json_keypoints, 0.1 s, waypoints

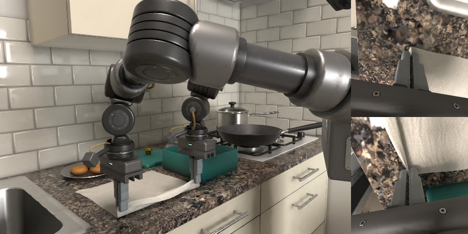R 470 94 33, 2 0 -100, 93 -37 1, 2. L 568 326 33, 2 -1 -100, 93 -38 2, 2. Camera 181 844 324, 42 -90 -13, -91 -42 -2
{"right": {"points": [468.3, 93.4, 152.6, 459.8, 98.0, 32.4, 480.4, 89.7, 32.7]}, "left": {"points": [566.0, 326.9, 152.5, 578.3, 321.7, 32.7, 557.9, 330.1, 32.3]}}

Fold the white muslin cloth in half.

{"right": {"points": [514.5, 70.8, 202.6, 502.6, 74.9, 82.6, 525.7, 65.5, 82.6]}, "left": {"points": [611.6, 302.3, 202.5, 622.9, 297.8, 82.6, 601.4, 306.6, 82.5]}}
